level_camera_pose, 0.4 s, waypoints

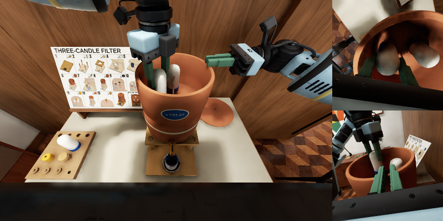R 136 168 334, -100 5 -2, -2 0 100, 12. L -23 189 275, 0 100 0, 66 0 75, 47. Base. Head 0 51. Camera 555, 0 78 63, 100 0 0
R534542334400505498498500600012 L494547319500600500566500575047 B500500500 E500500

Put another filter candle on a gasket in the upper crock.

R534543334400508497497500600012 L495550318500600500566500575035 B499500500
